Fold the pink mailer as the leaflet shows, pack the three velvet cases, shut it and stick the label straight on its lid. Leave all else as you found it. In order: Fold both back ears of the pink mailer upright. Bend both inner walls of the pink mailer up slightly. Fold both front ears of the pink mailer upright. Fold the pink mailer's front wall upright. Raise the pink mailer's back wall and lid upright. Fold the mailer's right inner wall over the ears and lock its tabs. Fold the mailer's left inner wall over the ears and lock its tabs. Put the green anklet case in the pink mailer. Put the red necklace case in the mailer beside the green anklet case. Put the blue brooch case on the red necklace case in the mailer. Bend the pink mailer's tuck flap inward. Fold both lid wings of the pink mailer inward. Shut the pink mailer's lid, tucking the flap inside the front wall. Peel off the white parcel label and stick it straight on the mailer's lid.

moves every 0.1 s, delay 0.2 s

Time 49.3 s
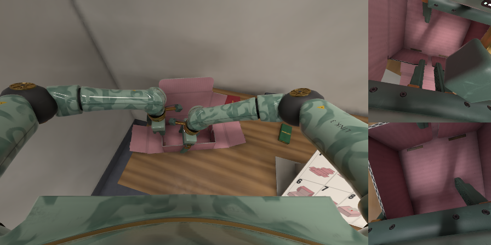C557 R498660323468595499494499600099e574570304 L476645331500600502506502400020e413564305 E500557

L500511500
L499512500
hold
hold
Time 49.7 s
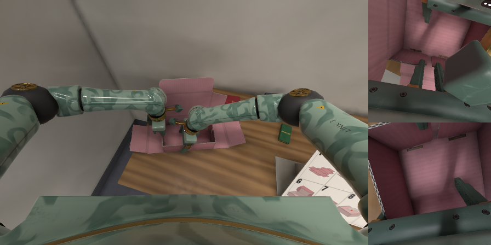C557 R498660323468595499494499600099e573570304 L476645331500600502506502400021e414564305 E500557

R499502499499501501511 L499512500
R500492498 L499513500
R505474500499500501500e513480506 L499513500
R511457502
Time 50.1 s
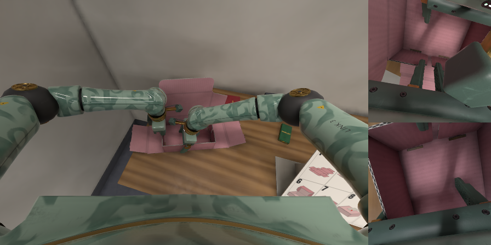C557 R498660323468595499494500600108e574570304 L476645331500600501506501400020e414564305 E500557

R514453505
R516455509499501500460
R524463511498502500460
R534473511497505500460
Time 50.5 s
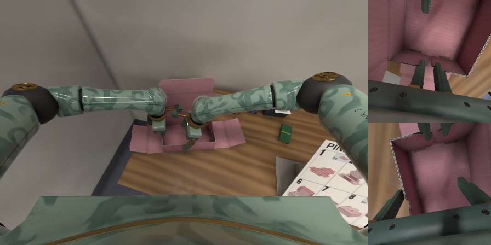C557 R502644323467594499494500600110e582559306 L476645331500600501506501400019e414564305 E500557

R543485510493513499460
R549495509489522499460
R551501507487526499460e533492483
R551502507487527499470
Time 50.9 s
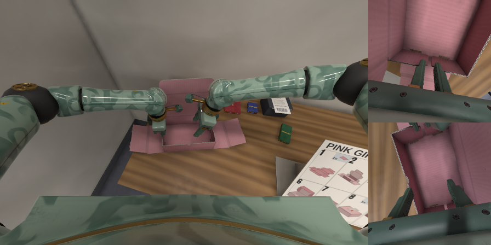C557 R516632327467594497505505600059e595550303 L476645331500600501506501400019e414564305 E500557

R549501507488527499500
R549502507488526499500
R549504509487526499500
R548507510487526499500
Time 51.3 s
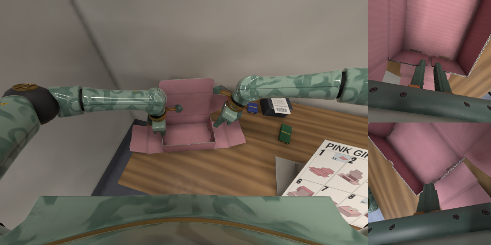C557 R539633329466594493544522587000e609548294 L476646331500600501506501400019e414565305 E500557

R546510513488526499500
R545513515488527499500e506504494
R543516517488527499500e501506498
R540518518488526499500e496511502
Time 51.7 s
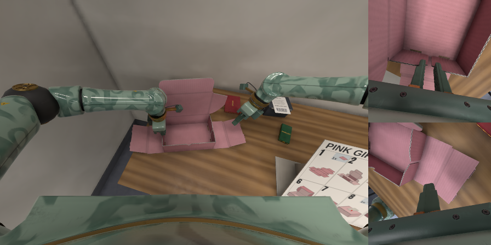C557 R560635333463592490574536556000e616548287 L476646331500600501506501400019e414565305 E500557

R533523514489523499500e492518504
R524527511491519499500e489524504
R513525507495511499500e490522502
R504520503e492516502
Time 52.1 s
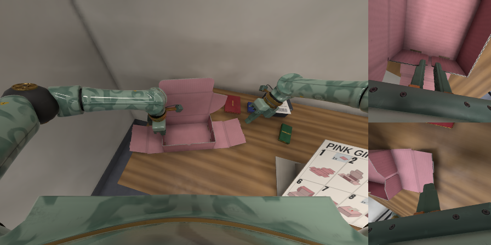C557 R578643339459590488589543516000e615553287 L476645331500600501506501400019e414564305 E500557

R500512502
hold
hold
hold
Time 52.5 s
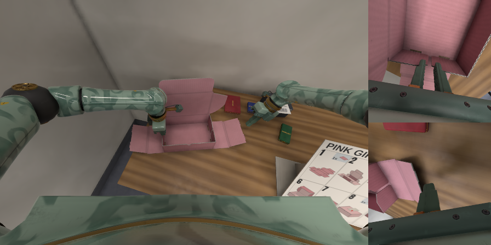C557 R581651341458590488590543505000e611561289 L476645331500600501506501400019e414564305 E500557

hold
hold
R499501502
R499501503
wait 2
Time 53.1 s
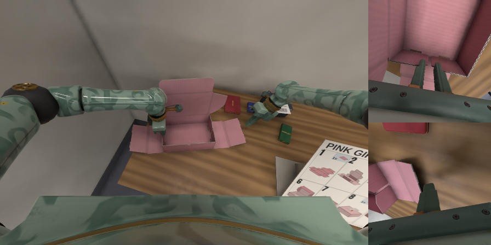C557 R581652341458590488590542506000e611561289 L476645331500600501506501400019e414564305 E500557

hold
R499515500
R497527499e488522500
R491522499500501500500
R485512500
